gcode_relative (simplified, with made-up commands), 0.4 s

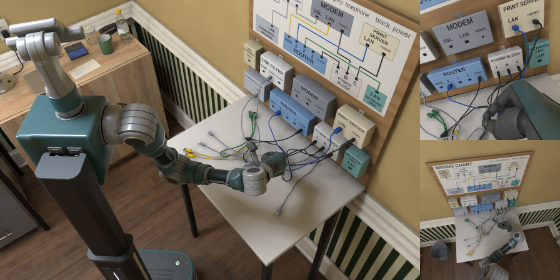R 220 -539 163, 75 25 -61, 32 -95 0, 0, tips 15 42 124, 18 52 126, 6 44 72, -10 40 64, -21 39 58. Base. Camera -626 -485 1248, 64 11 -76, 8 -99 -8

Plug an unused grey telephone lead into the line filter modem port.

G91 G1 X-2.7 Y33.8 Z0.7 A-0.8 B1.6 C15.7 S0.0
M100 (thumb) -1.2 -4.2 0.7
M100 (index) -0.3 5.4 1.1
M100 (middle) 0.0 0.1 -2.6
M100 (ring) 0.0 0.0 -1.5
M100 (little) -0.3 0.3 -0.7
